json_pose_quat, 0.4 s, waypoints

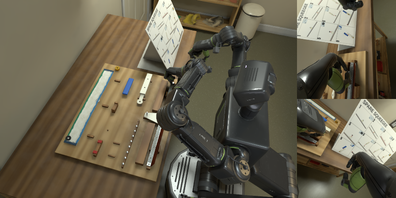R 256 -346 89, 0 1 -100, 98 -20 0, 7, tips 17 31 106, 18 63 108, 6 43 74, -10 40 66, -22 39 60. L 358 -166 52, 25 26 -93, -66 75 3, 0, tips 18 -35 106, 19 -54 108, 7 -44 67, -10 -42 59, -22 -40 54. Base. Camera 289 621 945, 13 -59 -79, -96 -27 4
{"right": {"position": [0.256, -0.346, 0.089], "rotation": [0.002, -0.775, -0.631, -0.004], "gripper": 0.007, "thumb": [0.017, 0.031, 0.106], "index": [0.018, 0.063, 0.108], "middle": [0.006, 0.043, 0.074], "ring": [-0.010, 0.040, 0.066], "little": [-0.022, 0.039, 0.060]}, "left": {"position": [0.358, -0.166, 0.052], "rotation": [0.168, -0.347, 0.919, 0.079], "gripper": 0.000, "thumb": [0.018, -0.035, 0.106], "index": [0.019, -0.054, 0.108], "middle": [0.007, -0.044, 0.067], "ring": [-0.010, -0.042, 0.059], "little": [-0.022, -0.040, 0.054]}, "base": [0.000, 0.000, 0.000]}

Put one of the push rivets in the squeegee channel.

{"right": {"position": [0.257, -0.346, 0.089], "rotation": [0.003, -0.775, -0.632, -0.003], "gripper": 0.008, "thumb": [0.017, 0.030, 0.108], "index": [0.017, 0.064, 0.108], "middle": [0.006, 0.044, 0.074], "little": [-0.022, 0.039, 0.059]}, "left": {"position": [0.358, -0.166, 0.050], "thumb": [0.019, -0.039, 0.104], "index": [0.019, -0.051, 0.107], "little": [-0.021, -0.040, 0.054]}}
